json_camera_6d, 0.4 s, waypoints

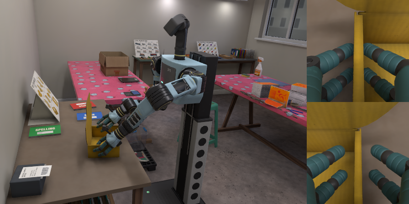R -315 148 1477, -81 59 8, -16 -35 93, 30, tips 18 -23 131, 19 23 131, -19 23 131, -19 -22 131. L -287 255 1277, -78 62 10, -15 -34 93, 6, tips 19 11 130, 19 -10 130, -19 -10 130, -19 12 131. Base. Camera 729, 6 -94 -34
{"right": {"position": [-0.315, 0.148, 1.477], "rotation": [-0.570, -0.734, -0.370, -0.157, -0.345, 0.925], "gripper": 0.030, "thumb": [0.018, -0.023, 0.131], "index": [0.019, 0.023, 0.131], "middle": [-0.019, 0.023, 0.131], "ring": [-0.019, -0.022, 0.131]}, "left": {"position": [-0.287, 0.255, 1.277], "rotation": [-0.612, -0.706, -0.356, -0.152, -0.337, 0.929], "gripper": 0.006, "thumb": [0.019, 0.011, 0.130], "index": [0.019, -0.010, 0.130], "middle": [-0.019, -0.010, 0.130], "ring": [-0.019, 0.012, 0.131]}, "base": [0.000, 0.000, 0.000]}

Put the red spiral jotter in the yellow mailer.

{"right": {"position": [-0.313, 0.135, 1.473], "rotation": [-0.568, -0.734, -0.371, -0.157, -0.346, 0.925], "gripper": 0.030, "thumb": [0.018, -0.024, 0.131], "index": [0.019, 0.023, 0.131], "middle": [-0.019, 0.023, 0.131], "ring": [-0.019, -0.022, 0.131]}, "left": {"position": [-0.288, 0.256, 1.277], "rotation": [-0.606, -0.710, -0.358, -0.153, -0.337, 0.929], "gripper": 0.000, "thumb": [0.019, 0.007, 0.129], "index": [0.019, -0.005, 0.128], "middle": [-0.019, 0.000, 0.126], "ring": [-0.019, 0.007, 0.129]}, "base": [0.000, 0.000, 0.000]}
